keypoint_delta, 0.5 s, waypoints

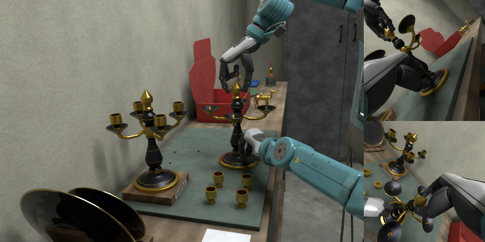R 134 175 826, 1 100 0, -99 0 17, 18, tips 14 24 125, 15 69 125, 6 45 63. L 152 360 783, -22 77 60, 26 64 -72, 0, tips 15 -41 124, 22 -51 125, 4 -49 125. Camera 408, -2 30 95, 100 8 0

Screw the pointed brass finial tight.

R501501500486499530512499472t501500500i500501500m500499509 L500500500t501497499i499502499m500500500
